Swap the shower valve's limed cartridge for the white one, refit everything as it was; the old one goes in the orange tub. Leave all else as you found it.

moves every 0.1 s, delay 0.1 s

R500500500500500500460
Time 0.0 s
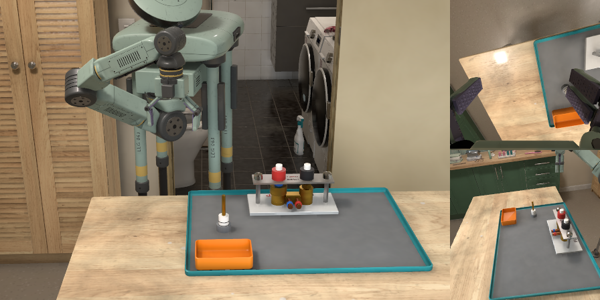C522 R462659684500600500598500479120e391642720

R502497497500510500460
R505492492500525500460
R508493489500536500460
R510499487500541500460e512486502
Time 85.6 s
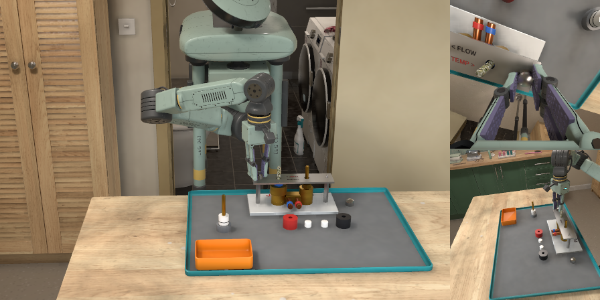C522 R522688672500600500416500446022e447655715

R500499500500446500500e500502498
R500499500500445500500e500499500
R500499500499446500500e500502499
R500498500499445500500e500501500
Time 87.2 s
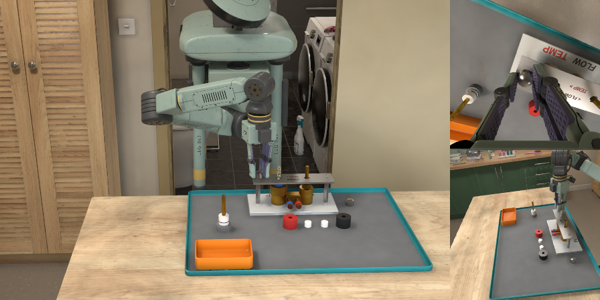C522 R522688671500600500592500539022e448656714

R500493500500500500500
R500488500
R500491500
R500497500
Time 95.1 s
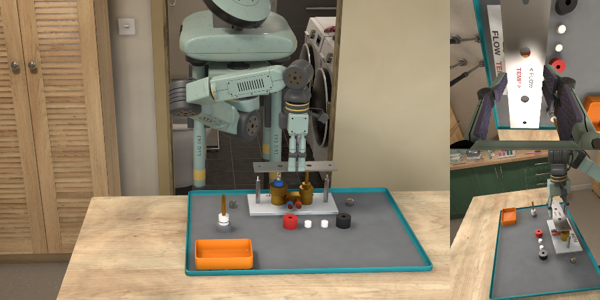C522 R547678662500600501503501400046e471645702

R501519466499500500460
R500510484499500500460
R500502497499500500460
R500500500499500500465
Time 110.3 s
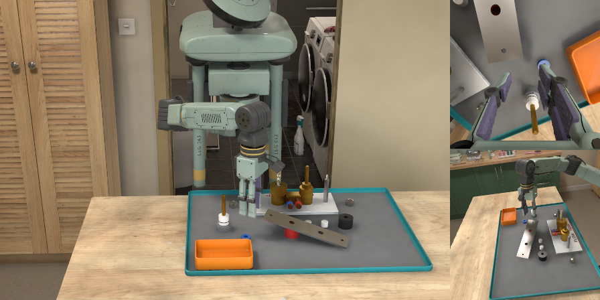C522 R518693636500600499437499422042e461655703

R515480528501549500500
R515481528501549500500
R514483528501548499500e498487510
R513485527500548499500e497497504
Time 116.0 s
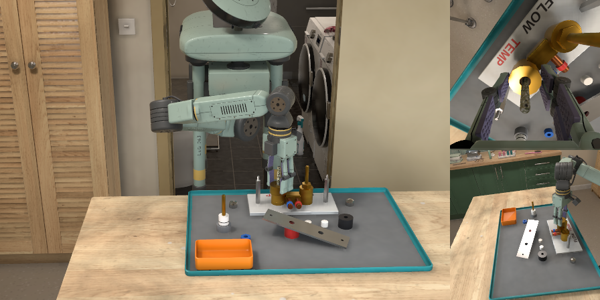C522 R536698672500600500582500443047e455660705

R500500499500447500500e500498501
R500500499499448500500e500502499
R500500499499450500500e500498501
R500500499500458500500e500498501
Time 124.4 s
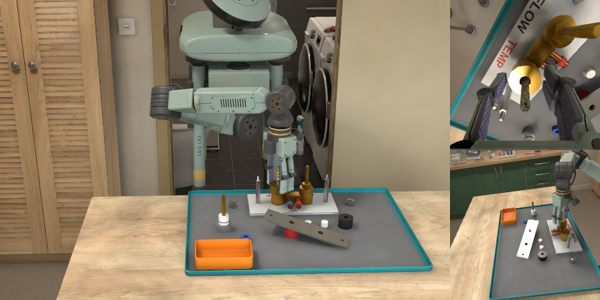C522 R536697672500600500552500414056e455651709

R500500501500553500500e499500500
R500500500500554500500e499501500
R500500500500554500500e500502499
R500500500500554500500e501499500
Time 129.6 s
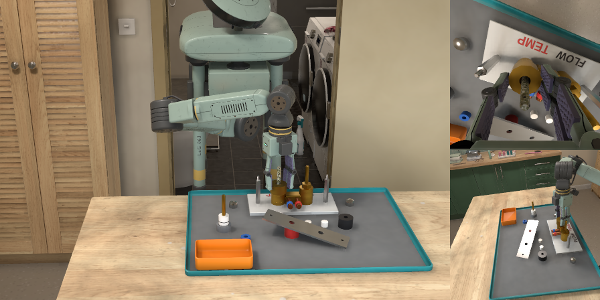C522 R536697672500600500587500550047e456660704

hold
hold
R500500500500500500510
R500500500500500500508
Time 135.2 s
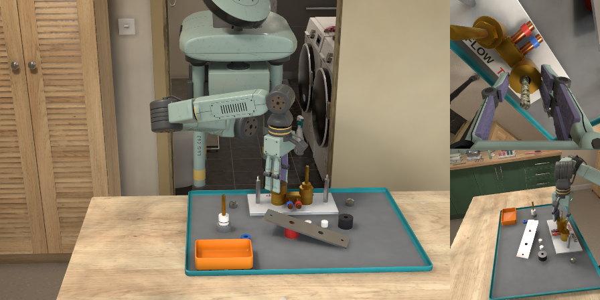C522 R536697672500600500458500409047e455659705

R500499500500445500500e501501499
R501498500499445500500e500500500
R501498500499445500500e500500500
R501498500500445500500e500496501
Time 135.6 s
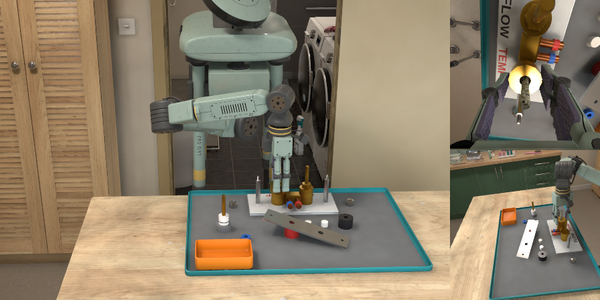C522 R536697672500600500539500408047e455659705

R501498500500445500500e500501499
R501498500500446500500e500499500
R501498500500445500500e500498501
R501498500500446500500e500498501
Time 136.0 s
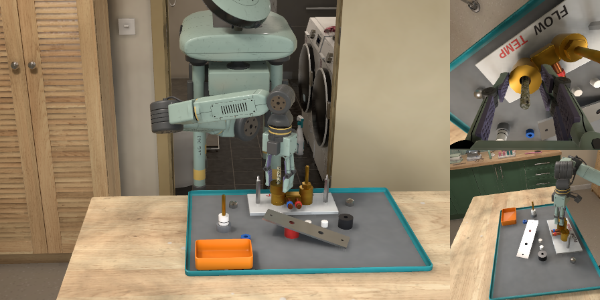C522 R536697672500600500594500466047e456659705

R500499500500446500500e500501500
R500499500500445500500e500502499
R500499500500457500500
R500500500500480500500
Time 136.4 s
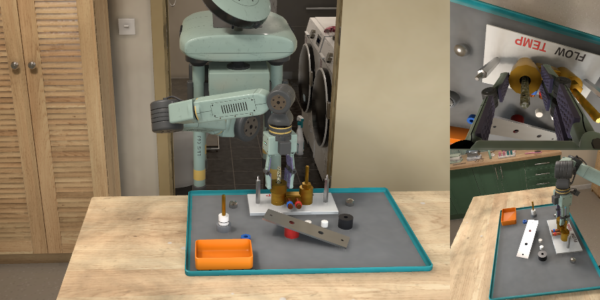C522 R536696672500600500590500544047e456660704

hold
hold
R500499500500500500500
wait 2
R500494501
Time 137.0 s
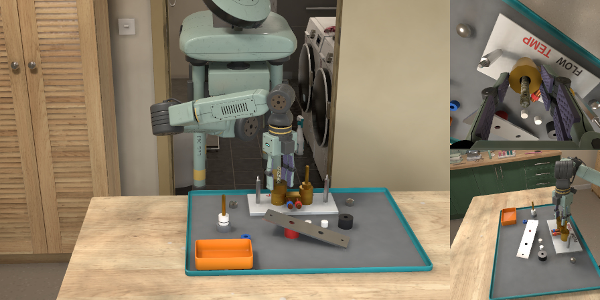C522 R536696672500600500585500553047e456661704

R500486501
R500478500
R500473499e505484503
R500471500
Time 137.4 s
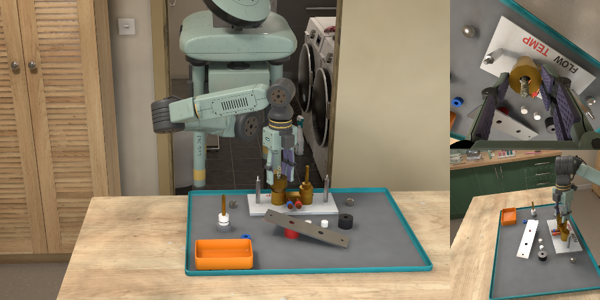C522 R536691672500600500585500553047e457658704

R500471500
R500473500
R500477500
R500486501
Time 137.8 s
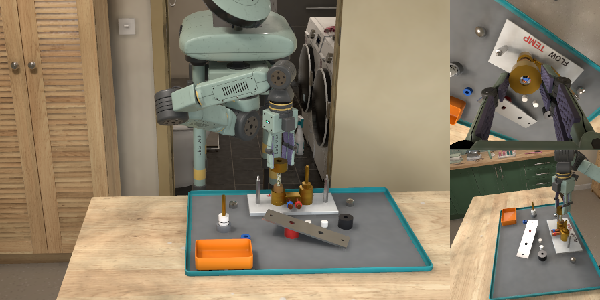C522 R536677672500600500585500553047e460651705

hold
hold
hold
R499496485500507500500
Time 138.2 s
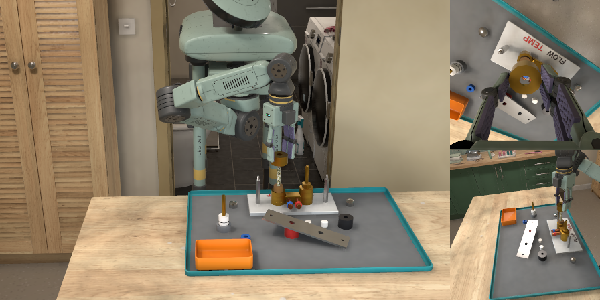C522 R536675672500600500585500553047e461650705

R498494470500514500500
R498501458500520500500
R497511452499523500500
R497517449499524500500
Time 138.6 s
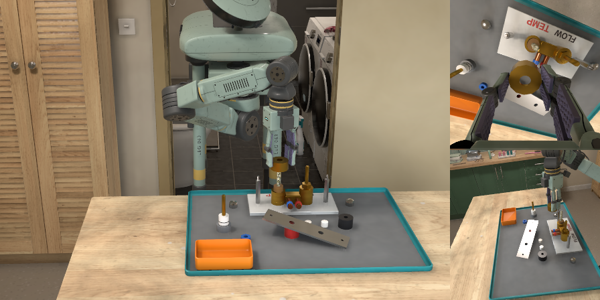C522 R535676655500600501596500528047e466649702

R497520449499525500500
R497522450499524500500
R497524451499523500500
R497527453499523500500
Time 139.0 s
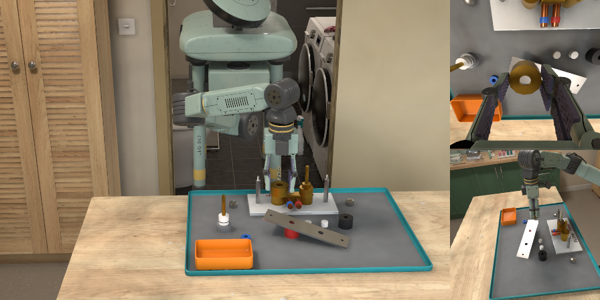C522 R533685633500600501600500492047e475653695

R497529454499523500500
R498531456499521500500
R498533460498519500500
R498534470498515501500
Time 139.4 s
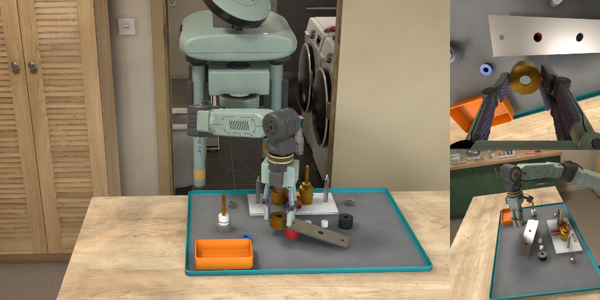C522 R532699614500600501592500461047e486660688

R499530481499509500500
R500521491499504500500
R500514497499502500514
R500506500500500500500
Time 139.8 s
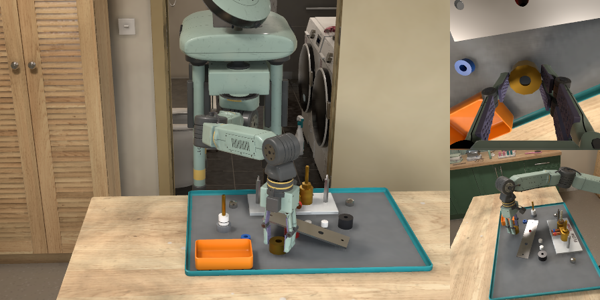C522 R532709609500600500588500453048e487665686

hold
hold
hold
hold
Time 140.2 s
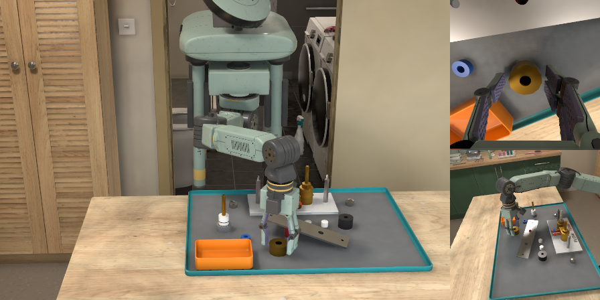C522 R532709609500600500588500453061e488665686

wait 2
R500487502500501500500
R501472505500503500484
R501463516500507500500
R502464526500512500500
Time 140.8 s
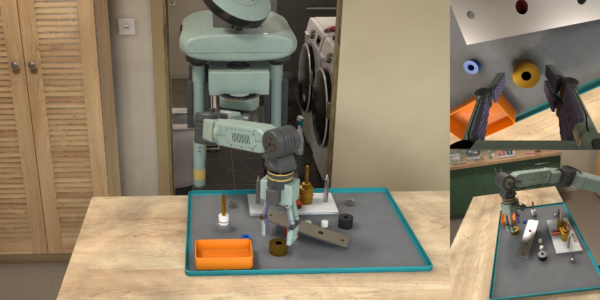C522 R532699612500600500585500448055e487660688

R501468533500516500500e480476516
R502471539500519500500
R502475542501520500500
R503478544501521500500
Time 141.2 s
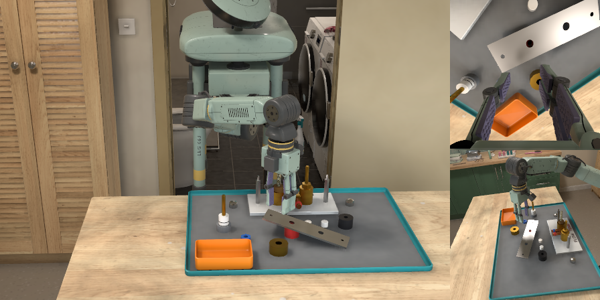C522 R533687626500600499571499430045e480652694

R503481545501522500500
R503483546501523499500e478489518
R503486546501522499500e480495514
R503488548502523500500e481494516
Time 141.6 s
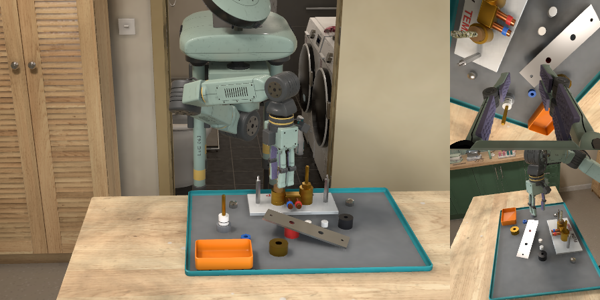C522 R534679646500600498544499410045e470644703

R503491548502523500500e483498513
R502495546501522499500e483499513
R502504538501518499500
R502509528501514500500e489502507
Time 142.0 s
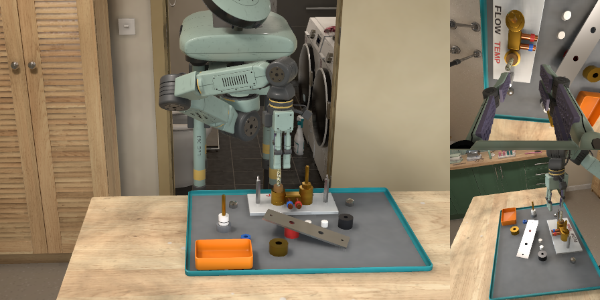C522 R536676668500600498510498401045e461642711

R501508516501508500500e494506500
hold
hold
R500500500501500500500
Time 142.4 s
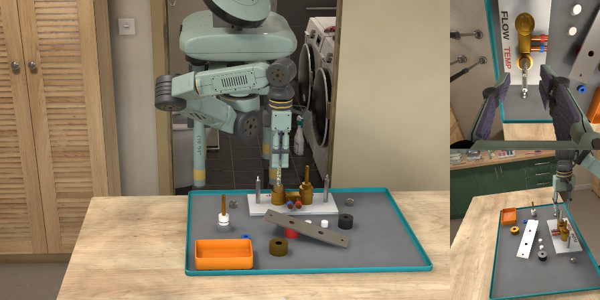C522 R536678672500600499503499400045e459643711

R500502500
R500510500
R500520500
R500525500
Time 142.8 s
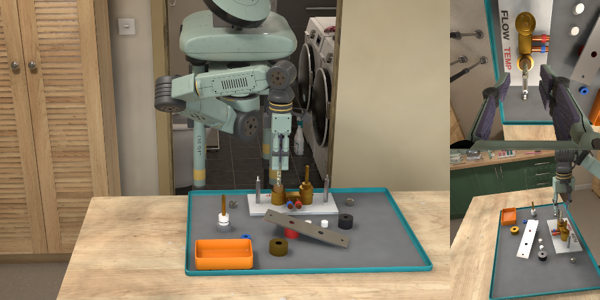C522 R536683672500600500503500400045e458645711

R500526500
R500527500
R500526500500500500488
R500521500
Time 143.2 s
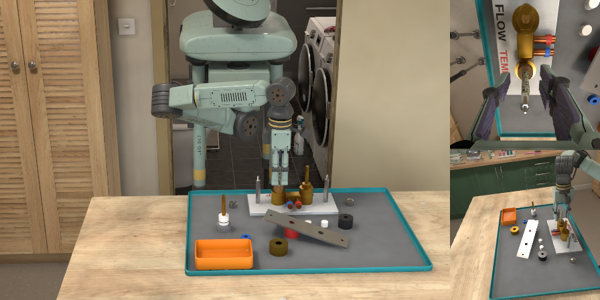C522 R536695672500600500503500400045e456650709

R500514500
R500506500
hold
hold
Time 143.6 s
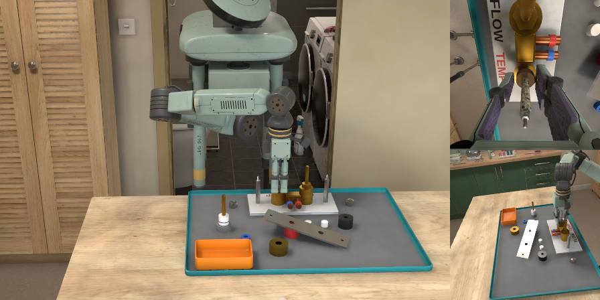C522 R536698672500600500503500400033e455652709

R500500500500500500466
hold
hold
hold
hold
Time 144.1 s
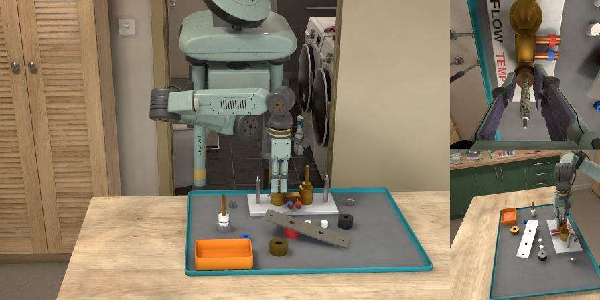C522 R536698672500600500503500400026e455652709

hold
hold
hold
hold
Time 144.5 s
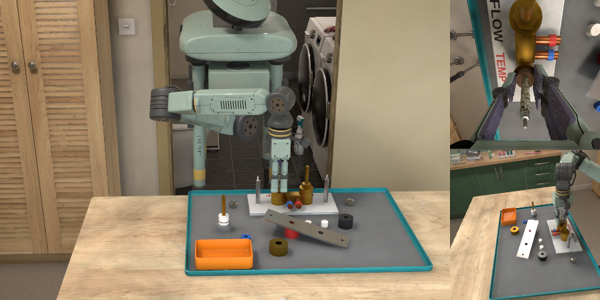C522 R536698672500600500503500400025e455652709

hold
R500493500
R500485500
R500478500
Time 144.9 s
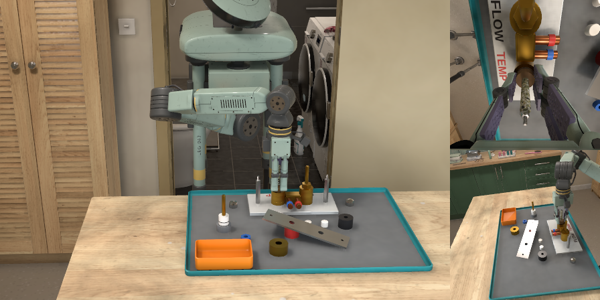C522 R536696672500600500503500400025e455651709

R501475500
R501484500
R500495500
hold
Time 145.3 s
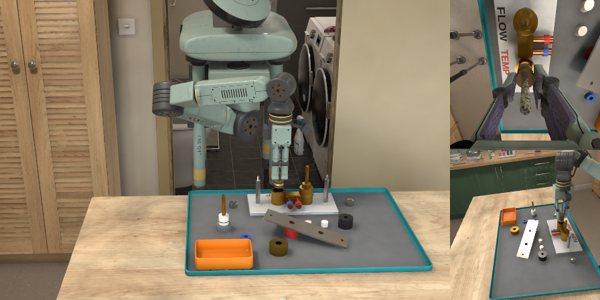C522 R536688672500600500503500400025e457648710

hold
R495492489
R489485477
R483486466
R479492459
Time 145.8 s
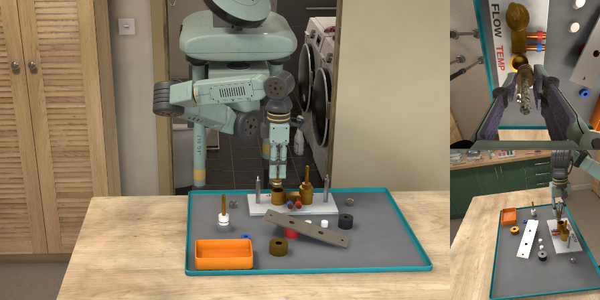C522 R533684665500600500503500400025e458648709

R477496455
R477497453
R478499454
R478501455
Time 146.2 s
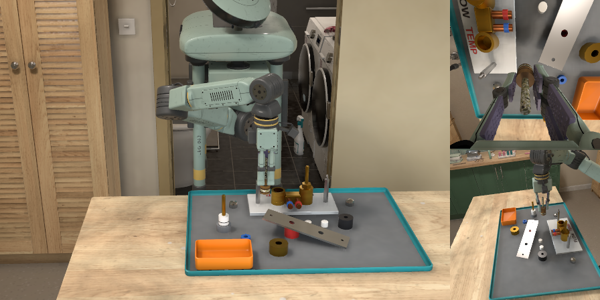C522 R524682648500600501503501400025e461650706

R477503454
R477504454
R478505455
R478507454
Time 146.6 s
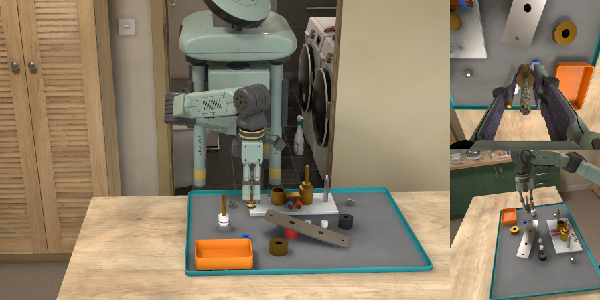C522 R512684626500600501503501400025e470653698

R478509454
R478512455
R483515465
R488516475
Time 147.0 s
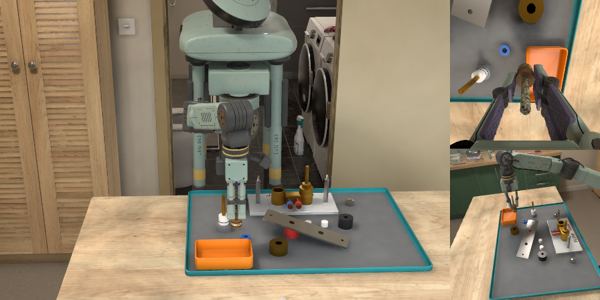C522 R504687609501600501503501400025e483656691

R494511486
hold
R500499499
hold
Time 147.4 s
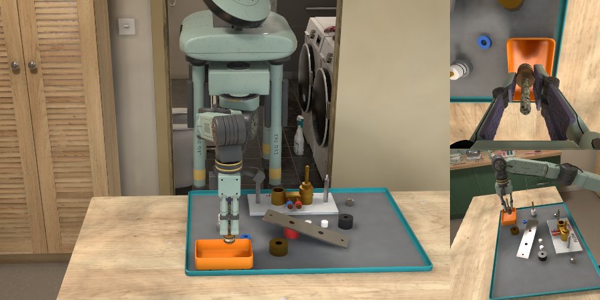C522 R501692602500600500503500400025e490659687

hold
R500500500
hold
R500506500
R500517500
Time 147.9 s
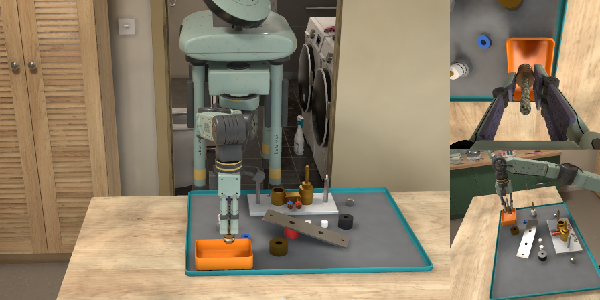C522 R500692602500600500503500400025e490659688

R500522500
R500520500
R500514500
R500510500
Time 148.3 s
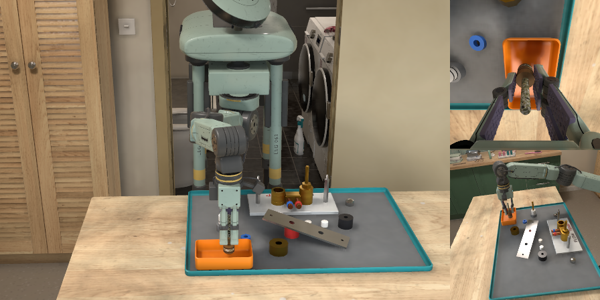C522 R500700602500600500503500400025e485662688

R500506500500500500520
R500503500
hold
hold
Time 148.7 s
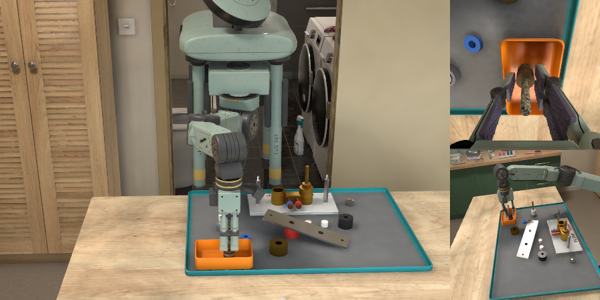C522 R500703602500600500503500400037e483664688

hold
hold
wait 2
R500486500
R500471500
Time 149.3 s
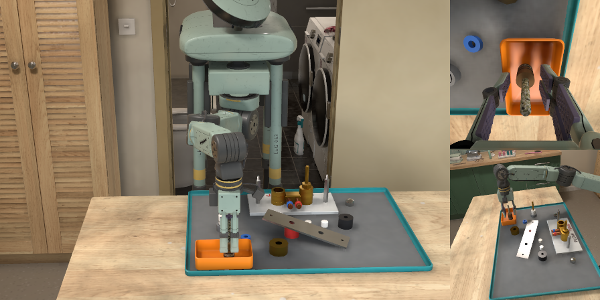C522 R500703602500600500503500400046e484663688

R501461501
R500459502
R499468508
R498480517500500500500
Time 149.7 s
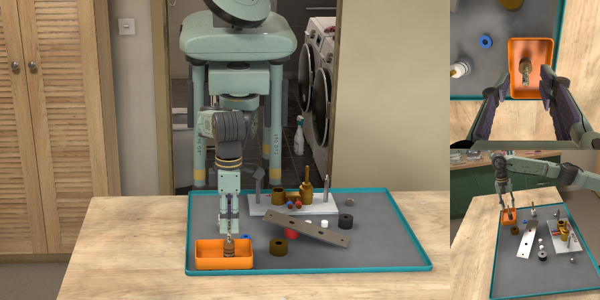C522 R500688602500600500503500400046e494657687

R496487522
R497489525
R498492535
R496495545
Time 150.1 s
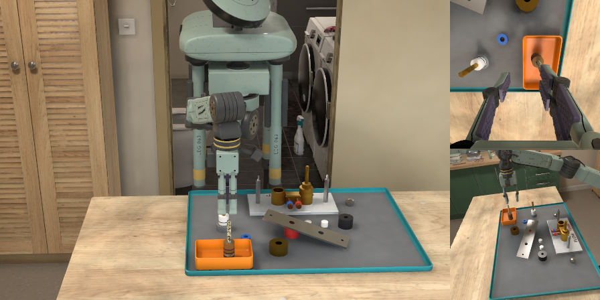C522 R499681611500600499503499400046e480652693

R494500548
R495505547
R496511537
R498513526
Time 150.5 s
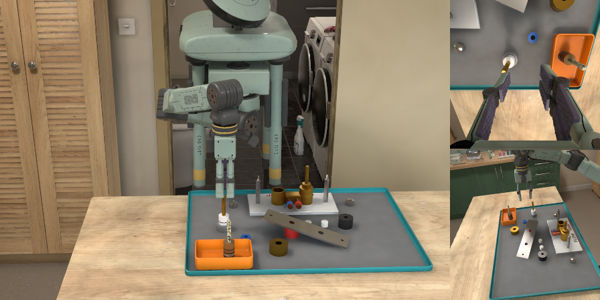C522 R498680631499600498503498400046e459651707

R499509514
R500503505
R500501501
hold
